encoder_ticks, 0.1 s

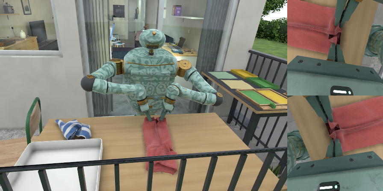R joints 102 28 -105 132 -131 69 0, 357 -6 832, 6 37 -93, 100 -1 6, 4. L joints 71 39 -73 138 99 -106 36, 353 71 835, 6 -31 -95, -100 -1 -6, 3. Torso joints 223. Base. Camera 1322 -114 1461, -90 6 -43, 4 100 4
3209,2366,850,3549,556,2838,2045,4,2855,2491,1217,3621,3175,843,2457,3,223,0,0,2048

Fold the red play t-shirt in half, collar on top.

3236,2374,877,3534,625,2842,2001,0,2900,2488,1233,3603,3237,840,2455,0,223,0,0,2048
